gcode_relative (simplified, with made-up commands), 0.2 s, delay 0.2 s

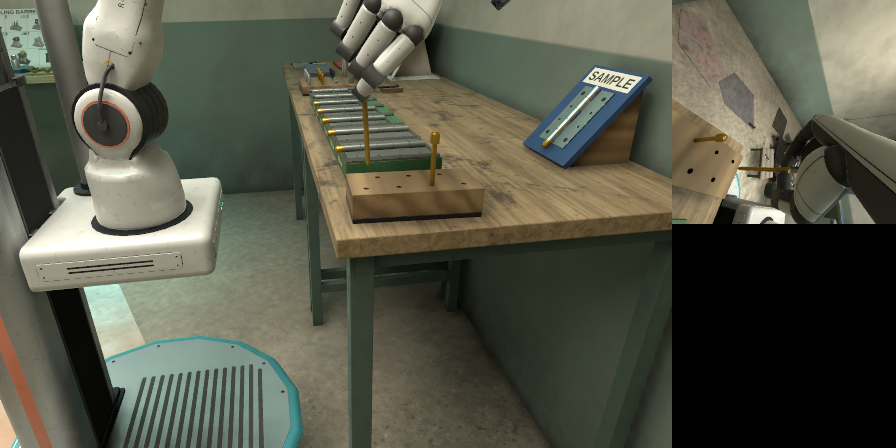R 413 -183 992, -53 19 -82, -33 -94 -1, 0, tips 24 51 153, 26 79 156, 9 64 89, -14 60 80, -31 60 72. Base. Camera 286 -827 1118, 13 89 -43, 99 -16 -2

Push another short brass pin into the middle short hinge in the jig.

G91 G1 X-8.1 Y46.1 Z0.5 A-1.8 B-8.4 C1.5 S0.0
